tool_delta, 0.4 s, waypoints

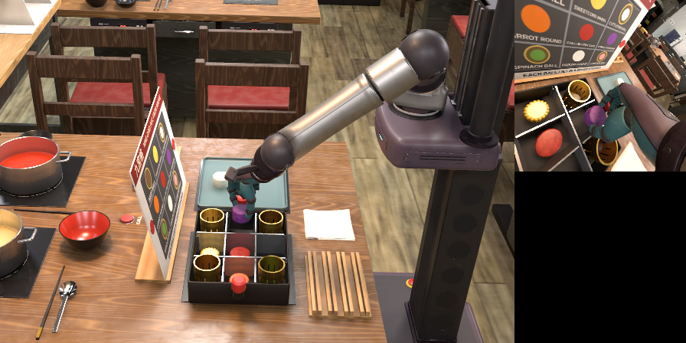R -9 955 1342, 0 100 0, -57 0 82, 24, tips 15 19 124, 15 74 125, 6 43 69, -10 41 62, -22 40 56. Base. Camera 1060, 2 54 84, 100 -3 0

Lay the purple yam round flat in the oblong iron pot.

R501499523500500500486t500504499i500497499m500500501r500500500l500500500
